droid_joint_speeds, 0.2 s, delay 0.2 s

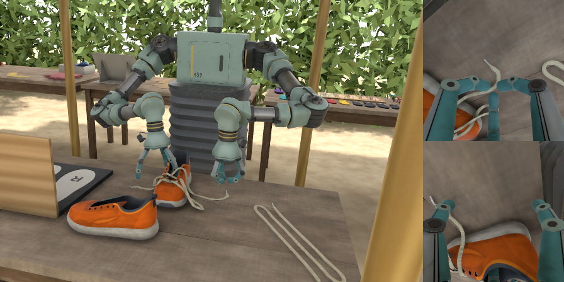R joints 40 30 -58 120 95 -125 -10, 396 -96 28, 7 15 -99, -57 82 8, 142, tips 0 -82 146, 71 41 146, -71 42 146. L joints 62 35 -78 107 104 -112 17, 448 151 45, 0 0 -100, -1 100 0, 14, tips 0 15 133, 13 -7 133, -13 -8 132. Torso joints 392. Base. Camera 1478 313 535, -93 -19 -32, -22 97 5

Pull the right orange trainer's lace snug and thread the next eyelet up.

[0.00, -0.01, 0.00, -0.02, -0.01, 0.01, -0.02, 0.00, 0.000, 0.000, 0.000, 0.000, 0.000, 0.000, 0.000, 0.000, 0.000, 0.00, 0.00, 0.00, 0.00, 0.00, 0.00, 0.00, 0.90, 0.000, 0.000, 0.000, 0.000, 0.000, 0.000, 0.000, 0.000, 0.000, 0.000, 0.000, 0.000, 0.00]
